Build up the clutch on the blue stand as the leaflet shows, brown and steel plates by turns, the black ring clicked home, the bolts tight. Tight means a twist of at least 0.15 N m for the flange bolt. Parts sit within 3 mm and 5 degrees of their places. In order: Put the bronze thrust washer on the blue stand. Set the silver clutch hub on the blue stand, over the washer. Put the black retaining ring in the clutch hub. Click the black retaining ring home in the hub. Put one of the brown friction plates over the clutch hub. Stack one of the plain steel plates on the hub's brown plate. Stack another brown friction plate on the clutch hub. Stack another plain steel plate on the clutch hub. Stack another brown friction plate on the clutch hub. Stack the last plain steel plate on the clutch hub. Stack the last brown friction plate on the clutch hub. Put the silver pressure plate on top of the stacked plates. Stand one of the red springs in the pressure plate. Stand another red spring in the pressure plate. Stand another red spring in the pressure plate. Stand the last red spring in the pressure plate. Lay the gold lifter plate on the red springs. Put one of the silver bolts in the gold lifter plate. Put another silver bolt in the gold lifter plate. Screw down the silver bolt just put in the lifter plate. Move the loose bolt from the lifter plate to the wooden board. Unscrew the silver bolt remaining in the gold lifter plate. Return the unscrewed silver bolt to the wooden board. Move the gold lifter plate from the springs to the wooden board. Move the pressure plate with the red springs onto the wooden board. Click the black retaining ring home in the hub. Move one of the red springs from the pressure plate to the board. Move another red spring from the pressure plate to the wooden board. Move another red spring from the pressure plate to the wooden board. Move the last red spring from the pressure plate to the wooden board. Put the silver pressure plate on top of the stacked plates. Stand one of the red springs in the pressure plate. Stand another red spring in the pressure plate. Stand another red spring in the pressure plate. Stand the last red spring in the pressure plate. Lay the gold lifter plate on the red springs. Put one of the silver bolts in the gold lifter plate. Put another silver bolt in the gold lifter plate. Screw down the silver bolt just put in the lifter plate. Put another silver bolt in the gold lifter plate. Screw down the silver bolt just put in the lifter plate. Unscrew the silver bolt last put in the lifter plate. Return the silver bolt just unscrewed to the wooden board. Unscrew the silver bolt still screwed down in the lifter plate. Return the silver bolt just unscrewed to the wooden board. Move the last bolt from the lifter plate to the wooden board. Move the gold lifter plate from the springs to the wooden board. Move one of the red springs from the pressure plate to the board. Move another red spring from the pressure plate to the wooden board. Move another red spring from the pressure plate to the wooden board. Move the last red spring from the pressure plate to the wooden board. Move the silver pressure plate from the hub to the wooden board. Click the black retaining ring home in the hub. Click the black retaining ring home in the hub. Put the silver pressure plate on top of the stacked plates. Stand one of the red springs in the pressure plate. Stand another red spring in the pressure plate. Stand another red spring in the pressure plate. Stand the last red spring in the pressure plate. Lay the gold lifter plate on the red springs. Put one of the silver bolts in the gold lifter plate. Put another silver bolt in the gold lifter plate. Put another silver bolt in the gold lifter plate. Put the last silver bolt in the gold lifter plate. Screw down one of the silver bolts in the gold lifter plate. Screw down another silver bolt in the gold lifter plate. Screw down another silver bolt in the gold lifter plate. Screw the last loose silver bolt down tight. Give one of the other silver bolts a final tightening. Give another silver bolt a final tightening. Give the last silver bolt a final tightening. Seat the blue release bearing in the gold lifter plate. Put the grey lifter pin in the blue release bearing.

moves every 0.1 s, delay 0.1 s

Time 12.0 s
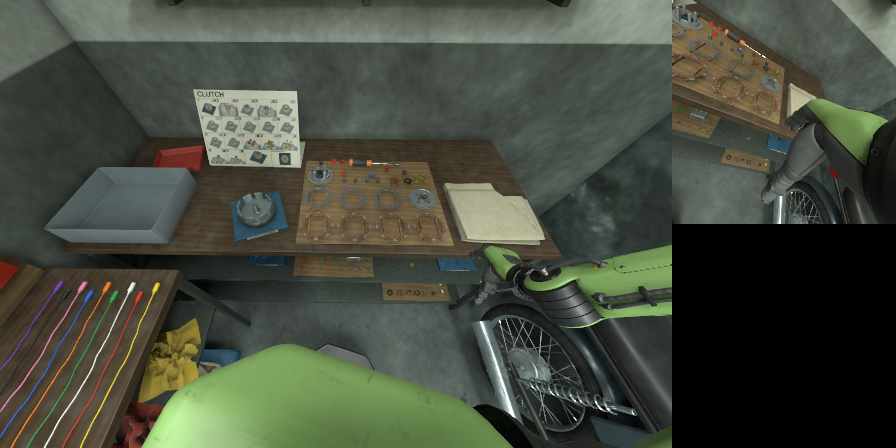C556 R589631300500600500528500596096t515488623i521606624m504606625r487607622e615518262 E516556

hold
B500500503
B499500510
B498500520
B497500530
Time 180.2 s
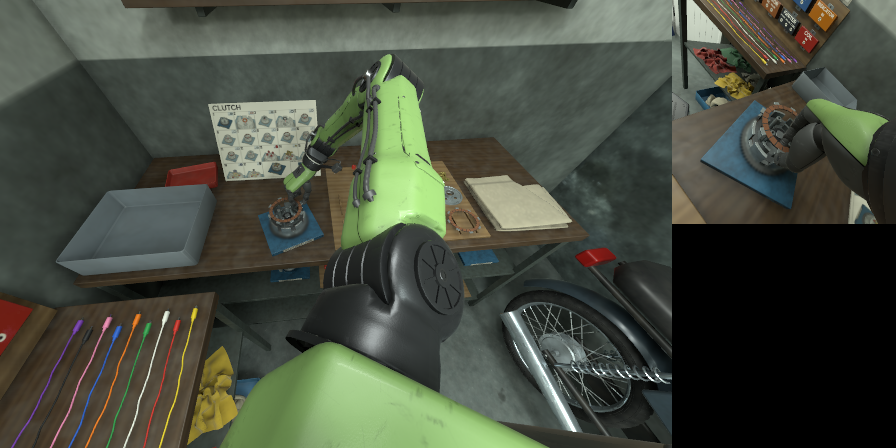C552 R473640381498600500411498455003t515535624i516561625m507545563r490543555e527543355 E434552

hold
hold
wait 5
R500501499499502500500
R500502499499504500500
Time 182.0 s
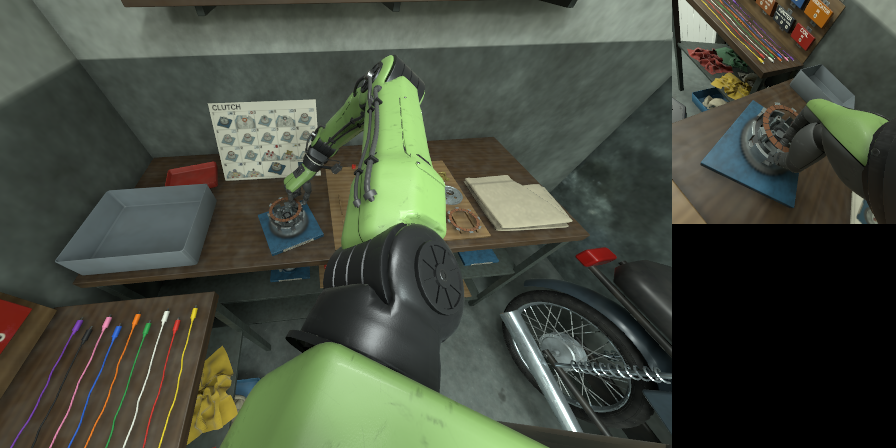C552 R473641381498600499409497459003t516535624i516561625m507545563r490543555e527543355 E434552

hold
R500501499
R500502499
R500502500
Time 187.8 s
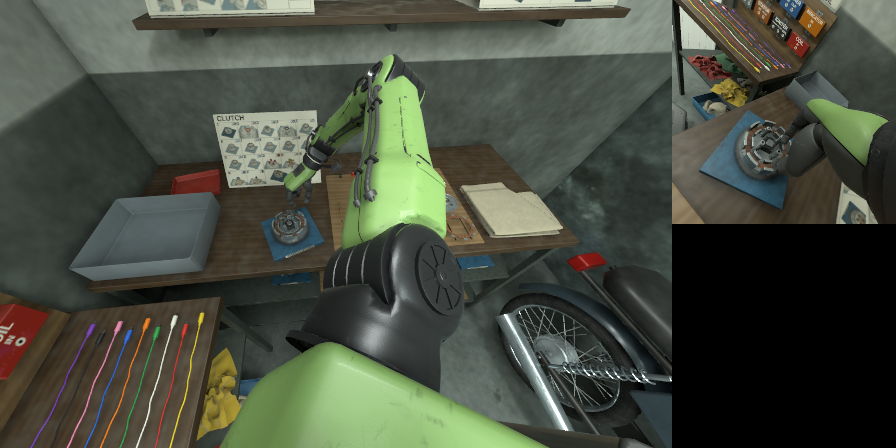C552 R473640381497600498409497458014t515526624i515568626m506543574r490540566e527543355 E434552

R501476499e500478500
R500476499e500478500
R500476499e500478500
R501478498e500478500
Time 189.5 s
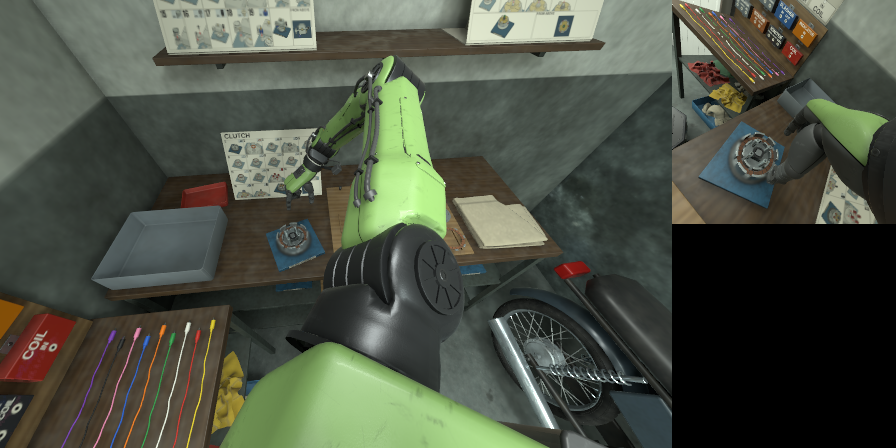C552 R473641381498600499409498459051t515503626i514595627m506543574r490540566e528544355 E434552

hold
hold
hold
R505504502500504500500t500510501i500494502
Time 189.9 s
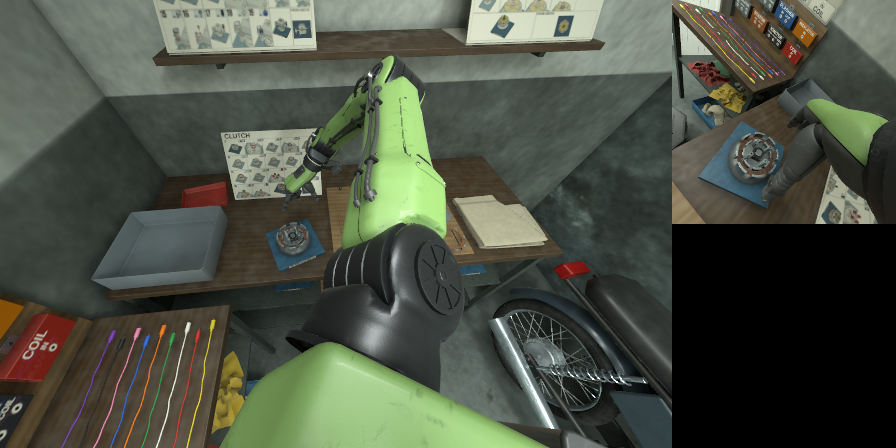C552 R473641381498600499409498459071t515489623i515606624m506543574r490540566e528544355 E434552

R510509505499509500500t500515501i500488502
R516514508499513500500t500514498
R520516510499516500500t500511493i500488497
R522517511498518499500t501511486i500490492
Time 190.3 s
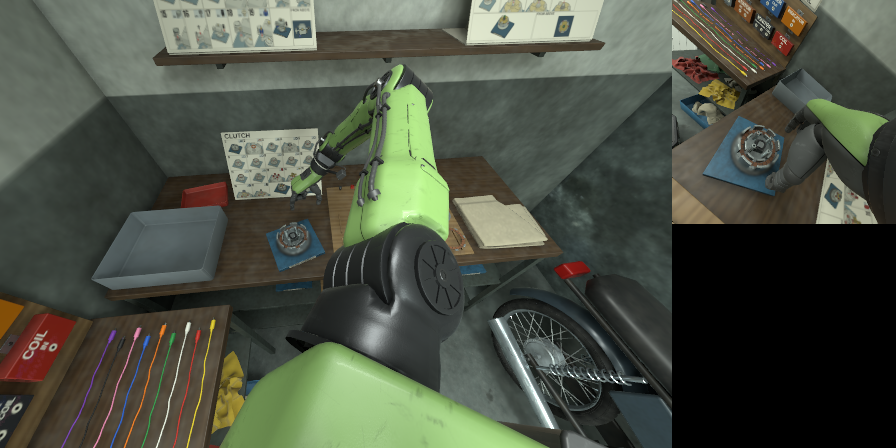C552 R478646383498600498404497472050t515504623i515594626m506543574r490540566e532547354 E434552

R523518511498518499500t501510485i500488485
R523518510499518500500t501512489i501489485
R523518509499518500500t501512494i501490490
R524517509498518499500i502490496
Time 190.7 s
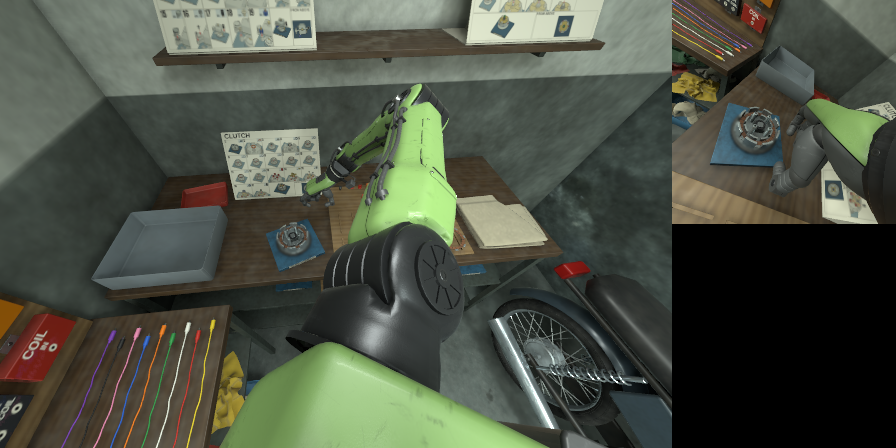C552 R488653388497600496400497500027t516518608i516578610m506543574r490540566e541553352 E434552

R524517509498518499500t500504499i501494499
R524517508499518500500t499500500i501495500
R524517508499518500500t500499500i500496500
R525516507499518499500i500497500
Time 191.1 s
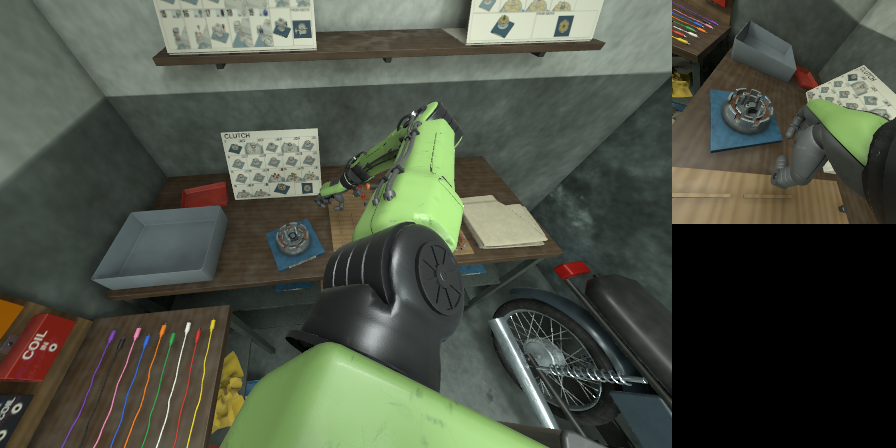C552 R499661392496600494404498527017t516524606i517569608m506543574r490540566e549559349 E434552

R525516507499518499500t501503500
R525516506499518500500t500501500i500498500
R525516505499518500500t500504499i501495498m500500498r500500498
R527516504499518499500t500500499i500499500m500500501r500500501
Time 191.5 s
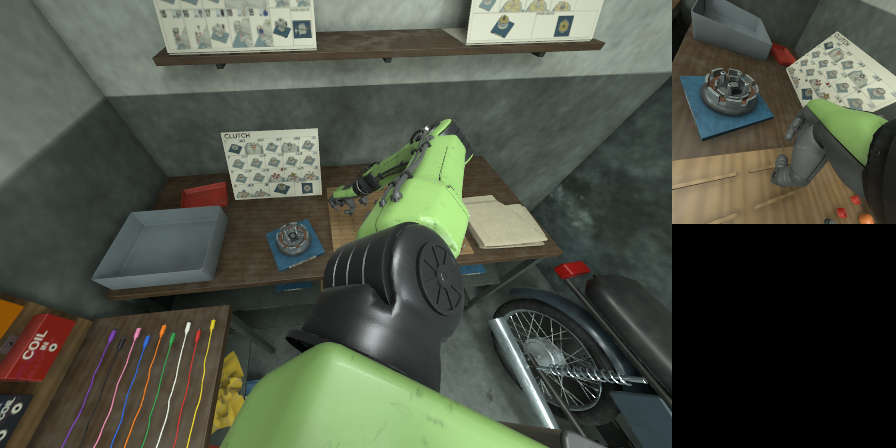C552 R510668394495600493415499552015t517525606i517566608m506543574r490540566e555565345 E434552

R527516503499518499500t500501500i500501500m500500501r500500501
R527515503499518500500r500500501
R527515502499518500500
R528515501499518499500i500501500
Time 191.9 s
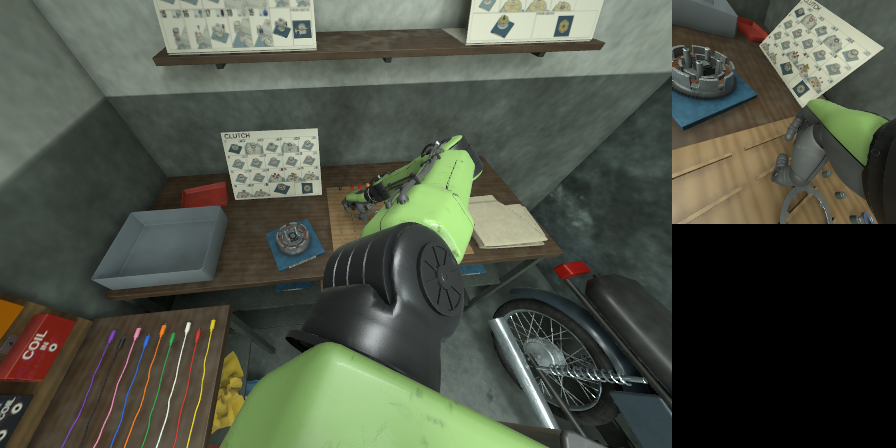C552 R522675396494600492432501573013t517526606i517566607m506543574r490540566e561571341 E434552

R528515500499518499500
R528514499499518500500
R527514499499518500500
R528514498500518500500
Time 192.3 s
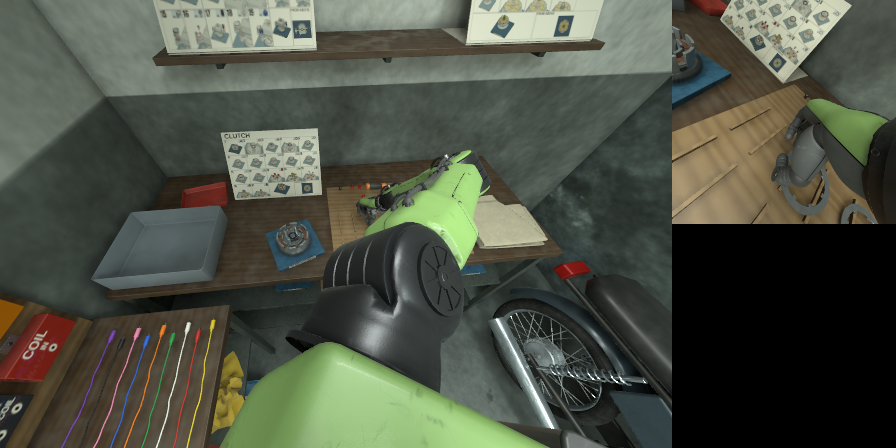C552 R534681396492599493454503589014t517527606i517567608m506543574r490540566e565576336 E434552

R527514497500518500500
R525512496500516500500
R522510496500514500500
R517508497500511500500
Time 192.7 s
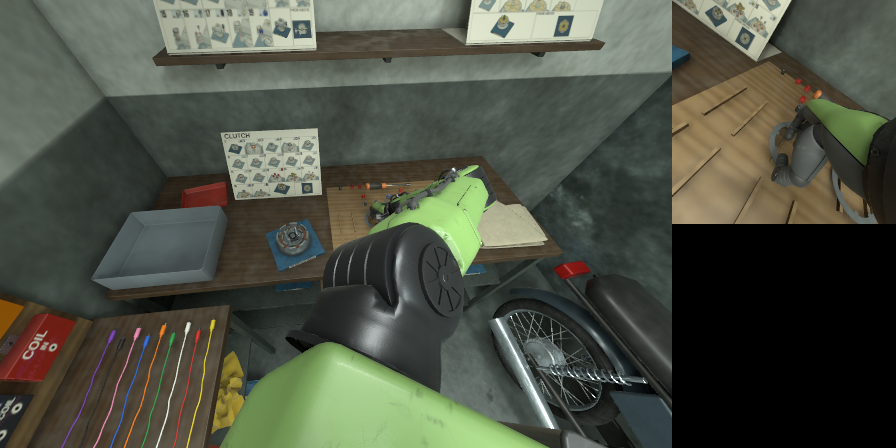C552 R545687395490599494478503598014t517527606i517567608m506543574r490540566e568581331 E434552

R512506497500508500500
R508504498500505500500
R505502499500503500500
hold
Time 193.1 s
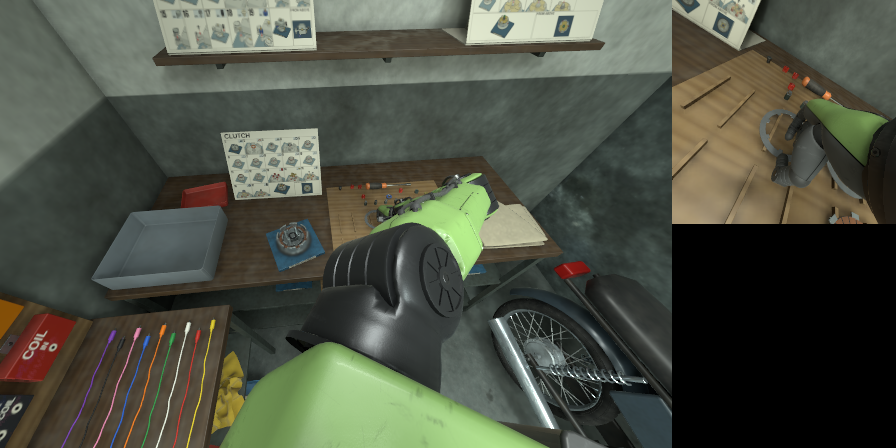C552 R550689394489599496489503599014t517527606i517567608m506543574r490540566e570583329 E434552

hold
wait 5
R500504499501500500500
R500509498502501500500
R500510498
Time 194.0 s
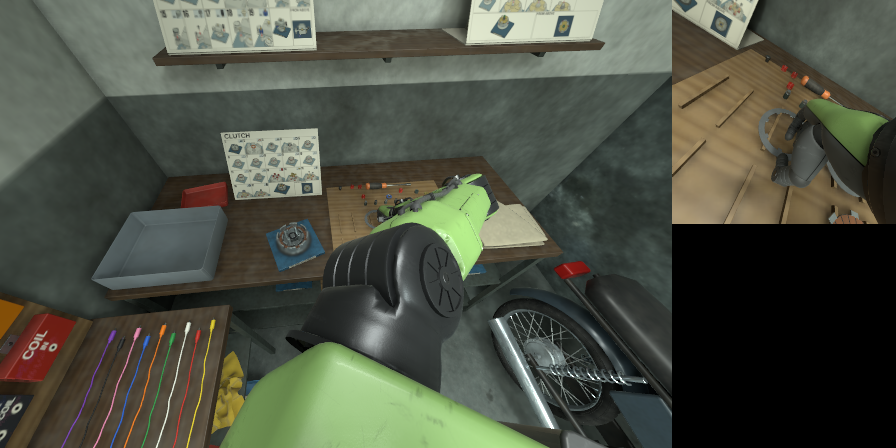C552 R550690394489599496490503599014t517527606i517567608m506543574r490540566e570584328 E434552

R500508499501500501500
R500506500501500501500
R499504500
hold
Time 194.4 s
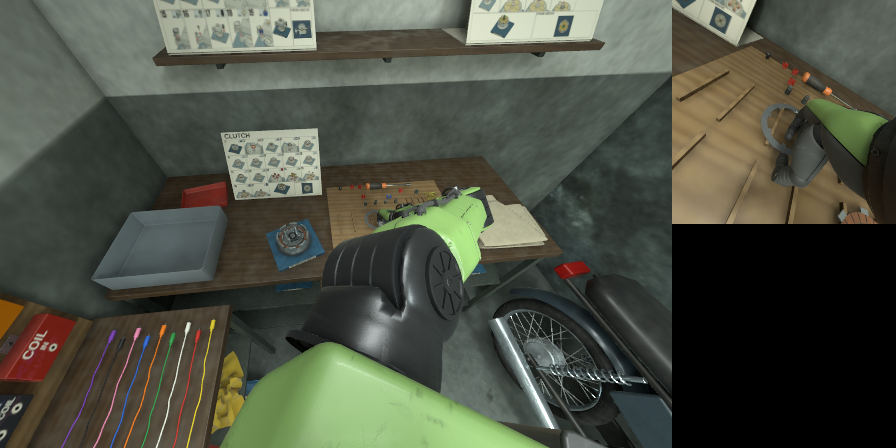C552 R550694393488599498490501600014t517527606i517567608m506543574r490540566e569589325 E434552

R500501500
hold
Rt500505500i500495500
hold
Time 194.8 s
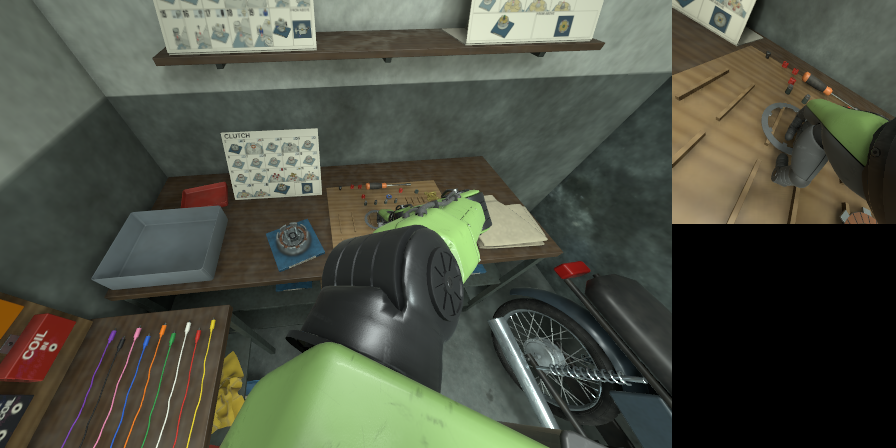C552 R550694393488599499490500600014t517527606i517567608m506543574r490540566e569590325 E434552

hold
Rt501502500i501495500
Ri501495500
Rt500501500
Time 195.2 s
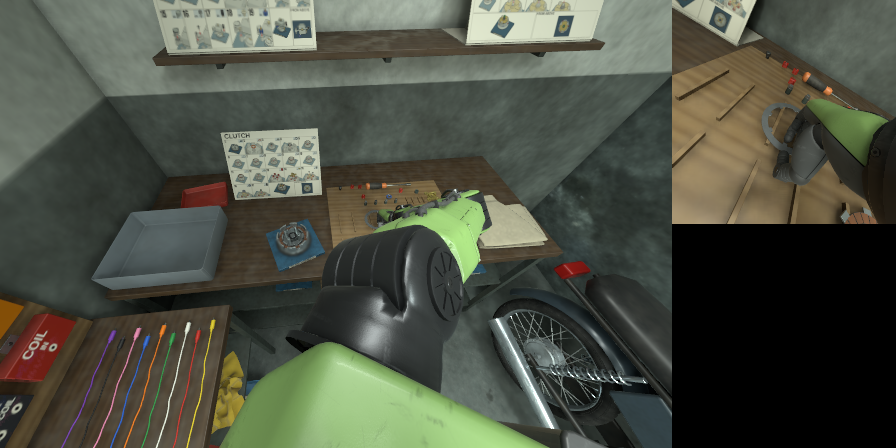C552 R550694393488599499490500600006t517531606i518562608m506543574r490540566e569590325 E434552

Rt500503500i500495500
Rt500504500i500495500
Rt500500499i500499500
Rt501502498i501498498m500500498r500500498
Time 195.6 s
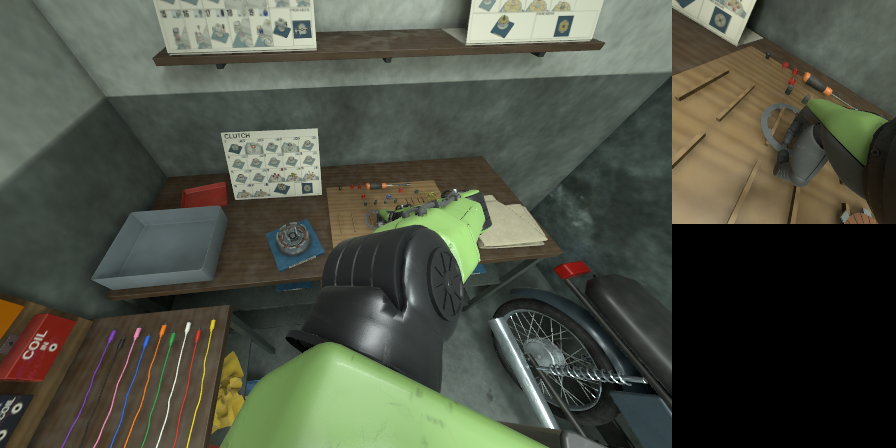C552 R550694394488599499490500600003t517533607i518558609m506543574r490540566e569590325 E434552

Rt501503497i501497497m500500497r500500497
Rt500505498i500496498m500500497r500500497
Rm500500497r500500497
Ri501495498m500500497r500500497
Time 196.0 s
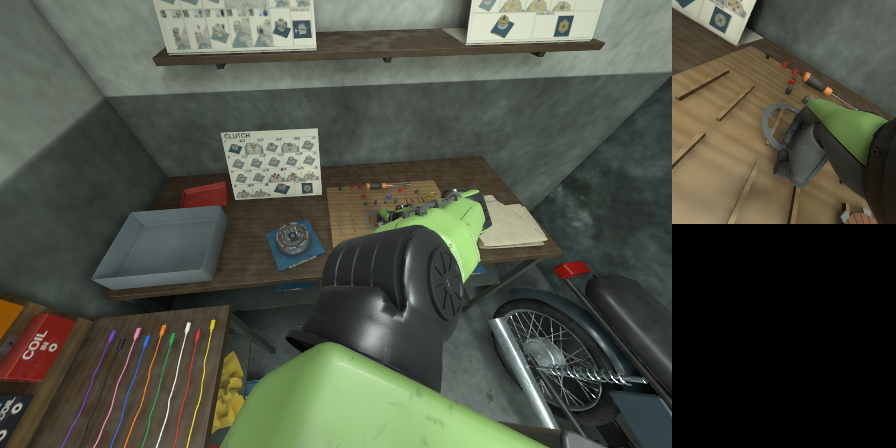C552 R550694393488599499490500600002t518533606i519558608m506543572r490540564e569590325 E434552

Rm500500497r500500497
hold
Rt500503498m500500497r500501497
R500498500
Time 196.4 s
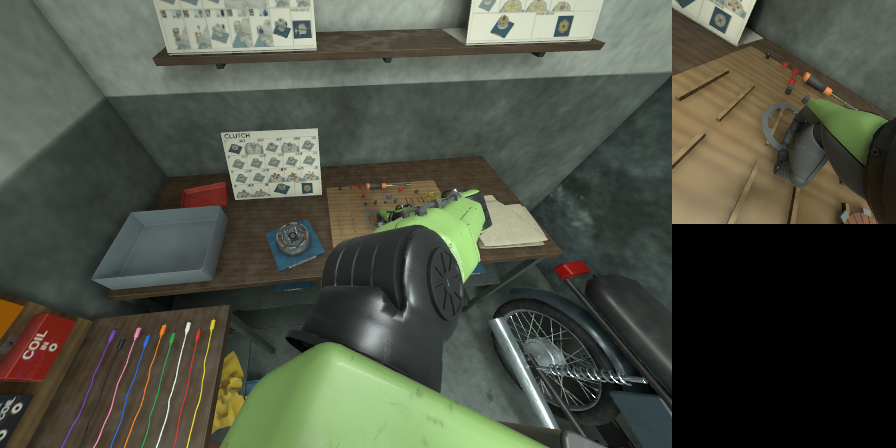C552 R550694393488599499490500600002t518533606i519558608m506543568r490540560e569590325 E434552

R500493500499500499500
R500489501498498499500m500501498r500501499
R499489500498495499500
R497490500498490499500
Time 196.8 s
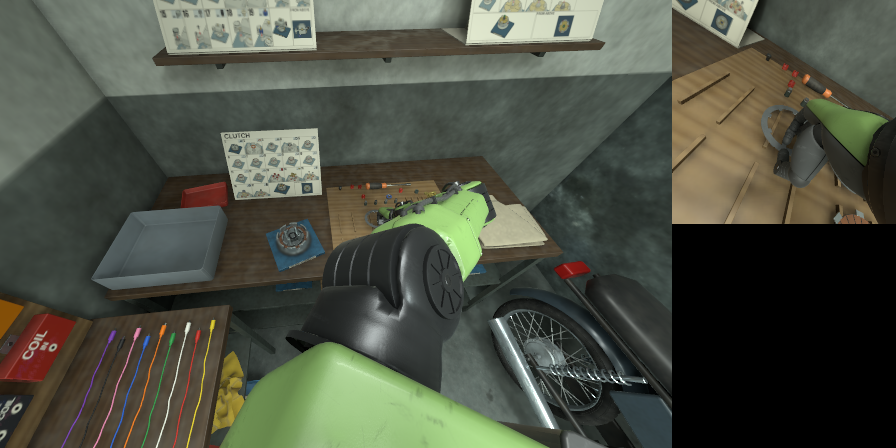C552 R550691393489599497488502599002t518534606i519558608m506544565r490542558e570586327 E434552

R493490501499486499500
R488489501499483498500
R483488501499482498500
R479488500500482499500
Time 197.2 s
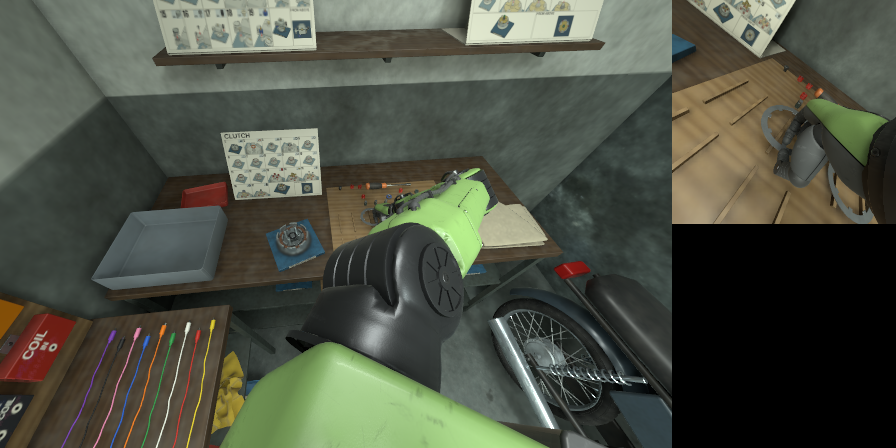C552 R547687394493599493467504594003t518534606i519558608m506544565r490542557e569582330 E434552

R476487500500482500500
R475486500500482500500
R474486499500483499500
R473485499500483499500
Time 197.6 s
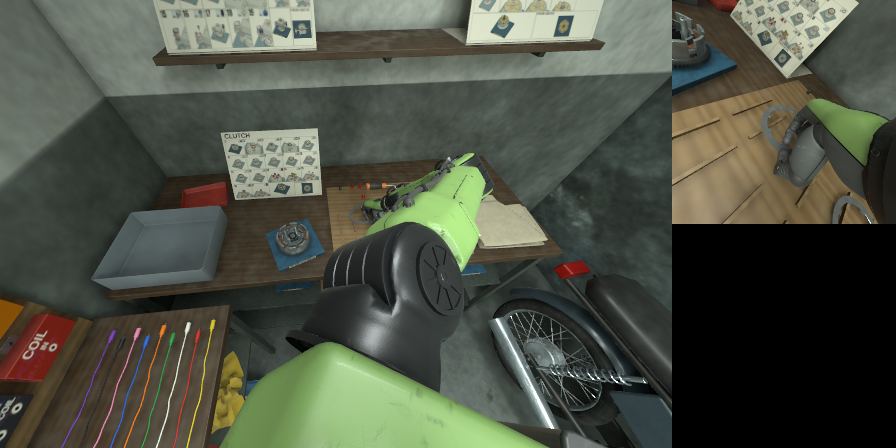C552 R536681394496600491443505582003t518534606i519558608m506544565r490542557e566576335 E434552

R472484499500482500500
R472484498500482500500
R472484497500482500500
R471483497500482500500
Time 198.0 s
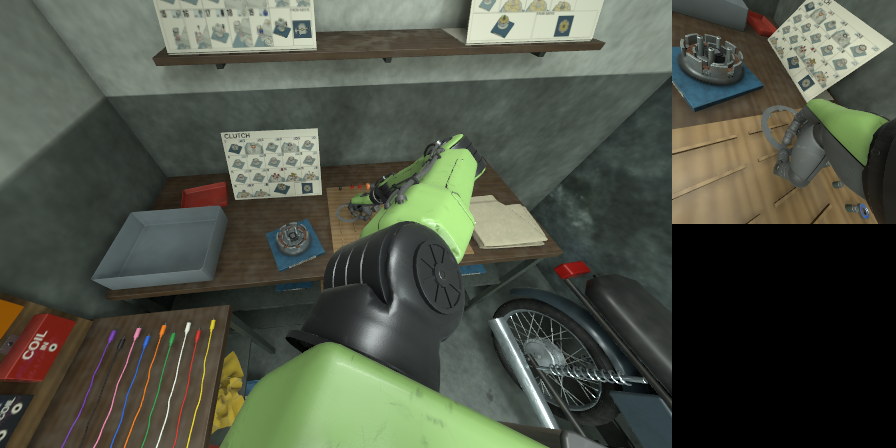C552 R525675393499600491423505564003t518534606i519558608m506544565r490542557e561570341 E434552

R471482497500482500500
R471482496499483500500
R471482496499483500500
R471481495500482500500
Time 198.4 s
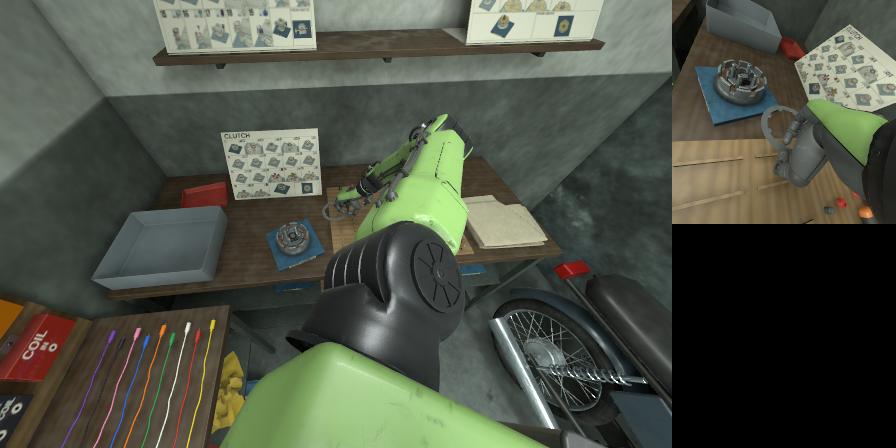C552 R512667392502599490409506542003t518534606i519558608m506544565r490542557e554563346 E434552

R471481495499482500500
R471480494499482500500
R471480494499482500500
R471479494499482500500
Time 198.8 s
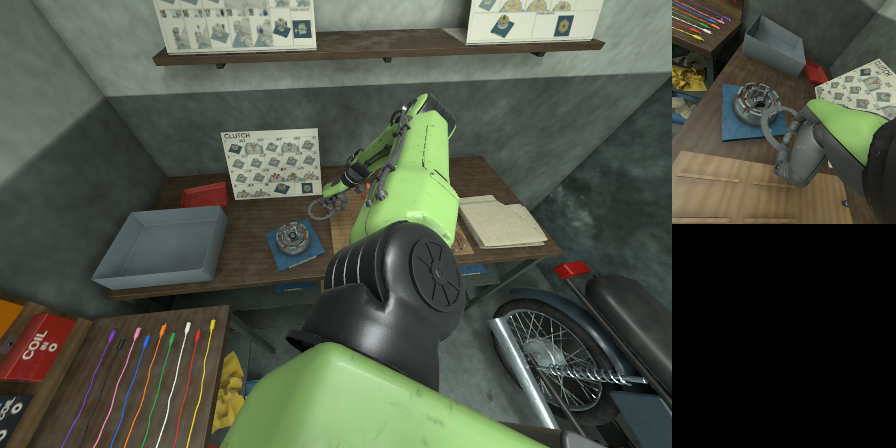C552 R500659390505599490401506515003t518534606i519558608m506544565r490542557e545557351 E434552

R471479493499483500500
R472478492499483500500
R472477491499482499500
R472477491499482499500
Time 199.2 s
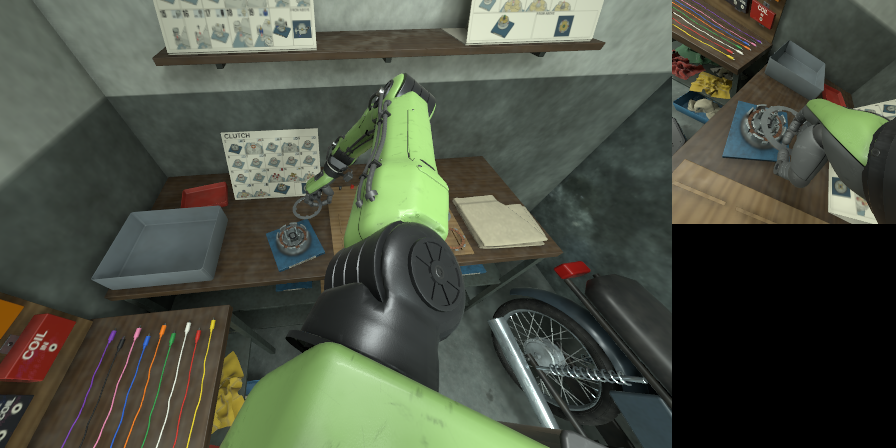C552 R487650387508599491401507489003t518534606i519558608m506544565r490542557e534550354 E434552

R472477491499482500500
R474477491499483500500t500502500
R477479491499485500500
R482483492499488500500
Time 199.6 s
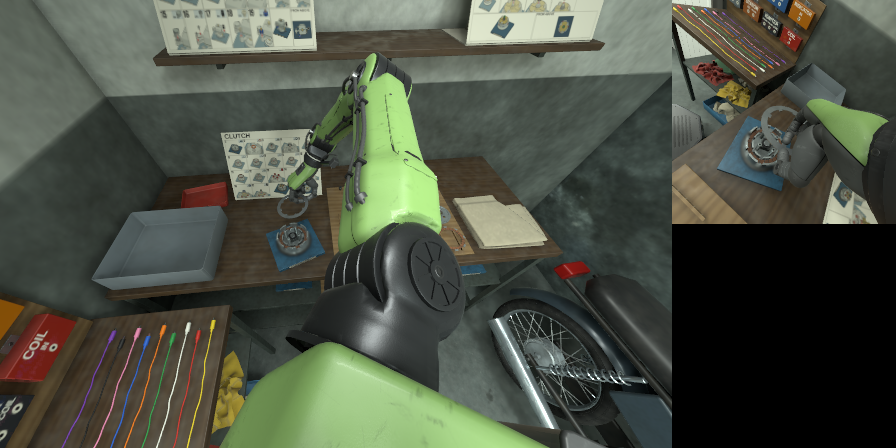C552 R476640383511599493407508463003t518533606i519558608m506544565r490542557e522543355 E434552

R487487494499492500500
R491491496499495500500
R495494498499496500500
R497497499
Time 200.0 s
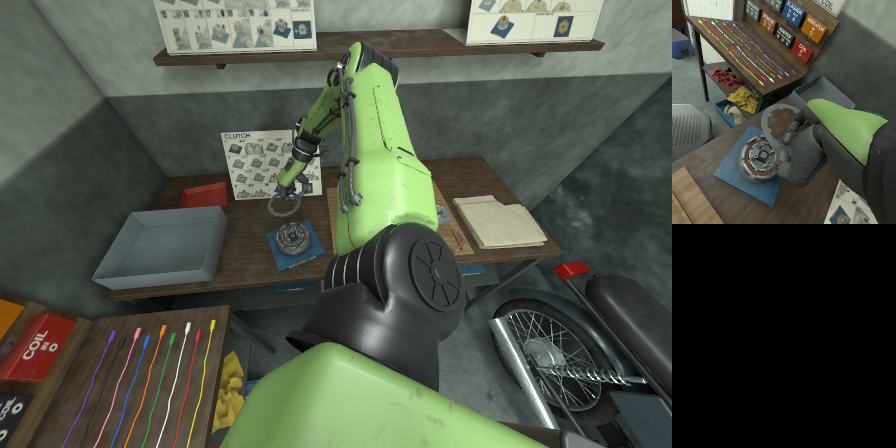C552 R470635381513599493412508453003t518533607i519557608m506544565r490542557e516539355 E434552

R499499499500499500500
hold
hold
hold
hold
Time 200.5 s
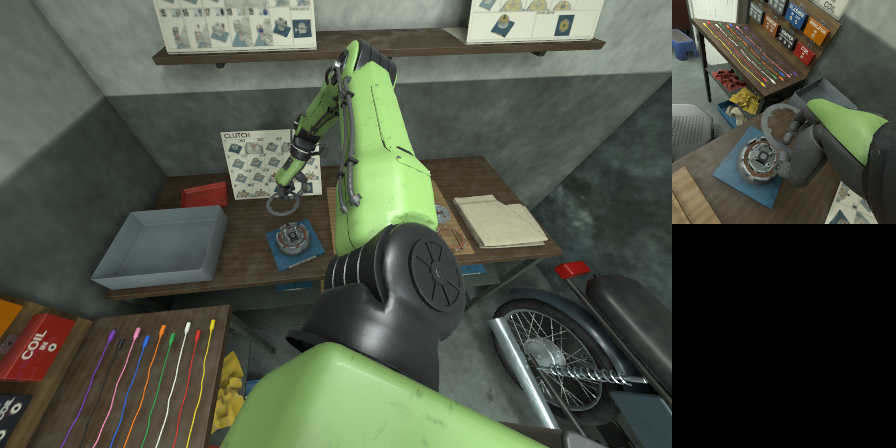C552 R470634381513599493413508451003t518533607i519557608m506544565r490542557e515538355 E434552

R500503500
R500509500e500508500
R500516500e500516500
R500522500e500521500
R499527500e499523500
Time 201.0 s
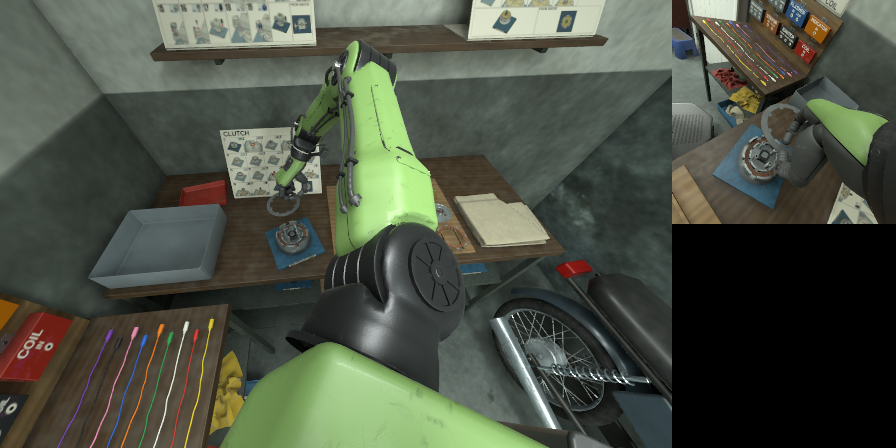C552 R470635381513599493413508451003t518533607i519557608m506544565r490542557e515538355 E434552

R499528500e499523500
R499525501e500522500
R499524501e500522500
R499522501e500522500
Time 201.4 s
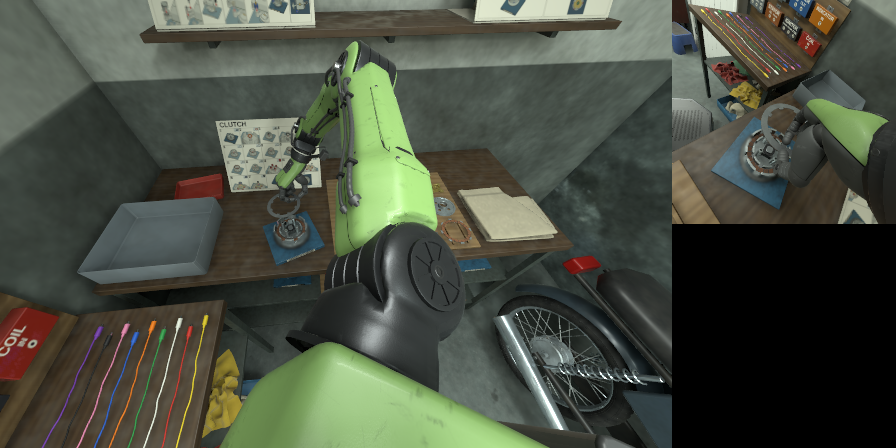C552 R470636380513599494413509452003t518533607i519557608m506544565r490542557e515539355 E434552

R499522500e500522500
R499524501e500522500
R499524501e500522500
R499523500e500522500
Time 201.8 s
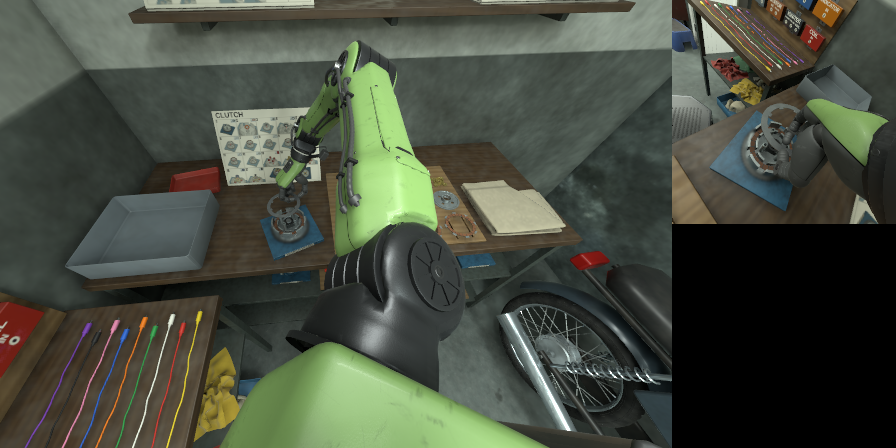C552 R470636380513599494413509452003t518533607i519557608m506544565r490542557e515539355 E434552

R499521500e500522500
R499516501e500521500
R499510501e500513500
hold
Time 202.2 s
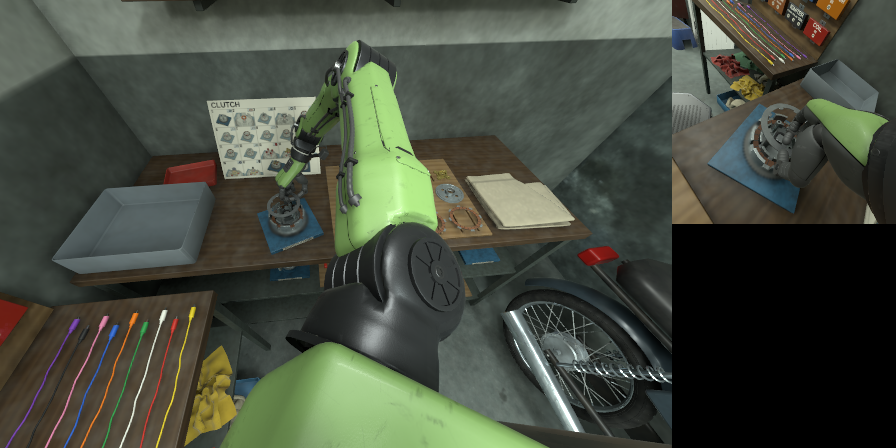C552 R470635381513599493413508451003t518533607i519557608m506544565r490542557e515538355 E434552

hold
hold
hold
hold
